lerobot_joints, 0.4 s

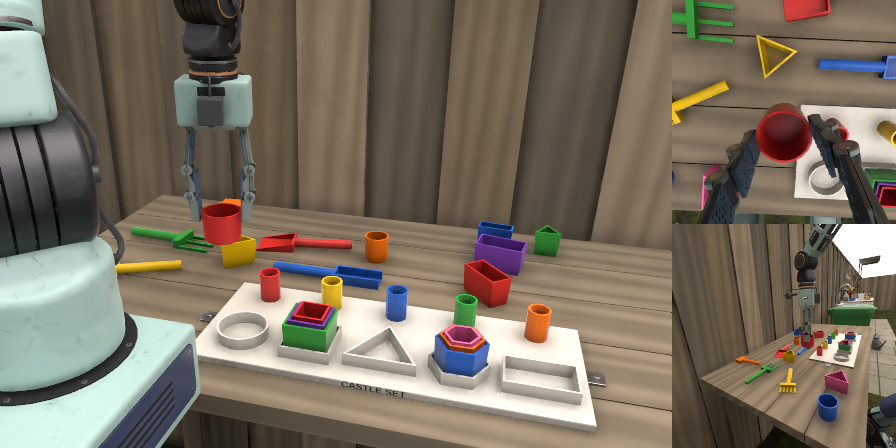R joints -48 18 -52 123 20 48 -34, 409 15 895, 0 1 -100, 30 -95 -1, 57. Torso joints 277. Base. Camera -315 -345 1202, 89 23 -39, 26 -97 1
{"j1.pos": -47.6, "j2.pos": 17.9, "j3.pos": -51.7, "j4.pos": 122.9, "j5.pos": 19.9, "j6.pos": 47.7, "j7.pos": -34.0, "grip.pos": 41, "t1.pos": 276.8, "forward.pos": 0.0, "left.pos": 0.0, "turn_left.pos": 0.0}

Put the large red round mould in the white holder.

{"j1.pos": -47.9, "j2.pos": 18.2, "j3.pos": -53.1, "j4.pos": 125.0, "j5.pos": 20.4, "j6.pos": 46.2, "j7.pos": -36.1, "grip.pos": 38, "t1.pos": 276.1, "forward.pos": -0.1, "left.pos": 0.0, "turn_left.pos": 0.0}
